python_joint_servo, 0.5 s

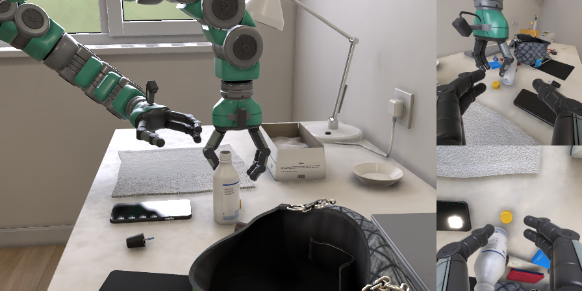R joints 1 23 5 7 -3 28 6, 797 -314 73, 0 0 -100, 96 -26 0, 44, tips 0 -31 145, 12 30 147, -12 30 147. L joints -53 21 36 14 60 23 -41, 723 -196 123, 19 -97 -18, -98 -19 0, 72, tips 0 45 146, 12 -44 147, -12 -44 147. Camera 407 -1041 390, 41 86 -30, 90 -44 -2
right.servo_j([0.019, 0.395, 0.080, 0.127, -0.060, 0.483, 0.107])
right.gripper.move(0.044)
right.move_thumb(0.000, -0.031, 0.145)
right.move_index(0.012, 0.030, 0.147)
right.move_middle(-0.012, 0.030, 0.147)
left.servo_j([-0.919, 0.371, 0.630, 0.243, 1.047, 0.407, -0.712])
left.gripper.move(0.072)
left.move_thumb(0.000, 0.045, 0.146)
left.move_index(0.012, -0.044, 0.147)
left.move_middle(-0.012, -0.044, 0.147)

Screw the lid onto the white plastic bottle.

right.servo_j([0.021, 0.401, 0.081, 0.149, -0.059, 0.444, 0.086])
left.servo_j([-0.919, 0.371, 0.630, 0.243, 1.046, 0.407, -0.713])
